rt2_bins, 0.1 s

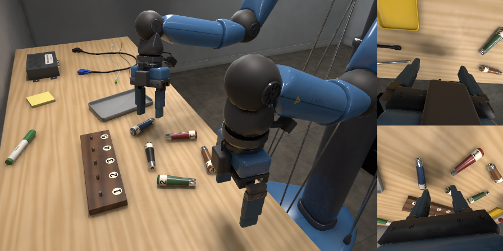R 612 -30 84, 12 26 -96, -74 67 9, 49. L 525 331 103, 0 0 -100, 0 -100 0, 94. Camera 709 634 490, -25 -79 -56, -96 30 1

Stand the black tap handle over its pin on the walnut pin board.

0 130 139 125 134 122 149 123 128 128 128 128 128 128 0
